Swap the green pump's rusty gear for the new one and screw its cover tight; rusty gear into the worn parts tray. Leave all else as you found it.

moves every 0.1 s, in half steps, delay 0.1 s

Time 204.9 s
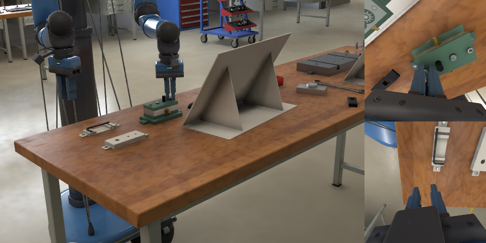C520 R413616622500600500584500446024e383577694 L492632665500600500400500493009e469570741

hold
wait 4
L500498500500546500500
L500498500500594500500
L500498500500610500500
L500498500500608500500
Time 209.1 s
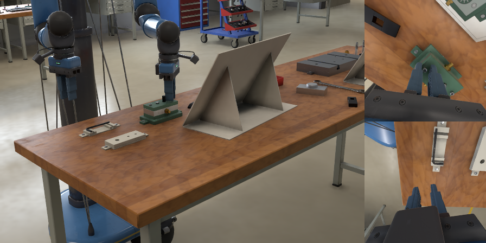C520 R414617623502600499583498445024e383577695 L492631664500600501477501403016e469570741

R541524534473518473500 L500462502
R543524535475518471500 L499472502
R545524535474518469500 L500486500
R542528531477516471500 L500498500500500500500
R535534527480512474500
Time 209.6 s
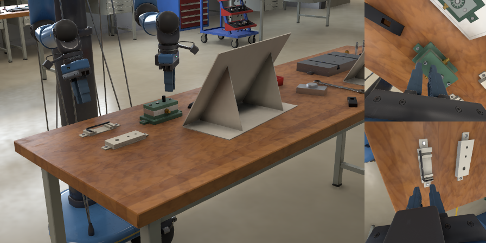C520 R426624633526592472567462436020e370575719 L492624665500600501477501403016e469570741

R523542519487508480500
R511548510493504489500
R503540503
R500520500
hold
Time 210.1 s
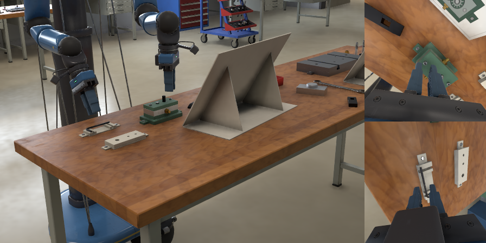C520 R430634636534586463559450437020e366574723 L492624665500600501477500403016e469570741

hold
hold
R505514495500500500494
R512528491
R512528491
